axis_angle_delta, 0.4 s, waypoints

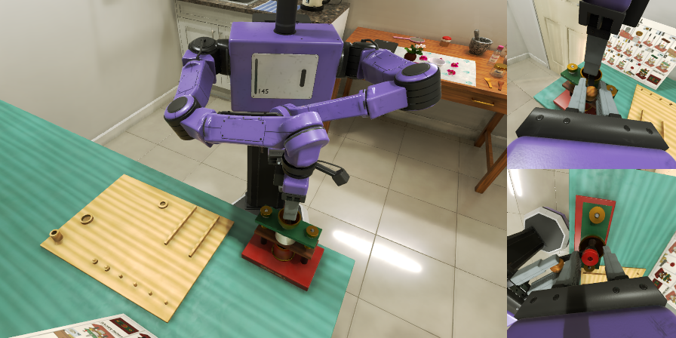R 548 -1 1023, 0 0 -100, 98 -18 0, 42. L 476 -1 1015, 94 1 -34, 1 -100 0, 22. Base. Camera 978 -98 1553, -72 1 -69, 0 100 2

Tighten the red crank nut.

right position: -0.2 0.0 0.0; rotation: 0.00 -0.09 -1.00 0.1
left position: 0.0 0.0 0.0
base: 0.0 0.0 0.0
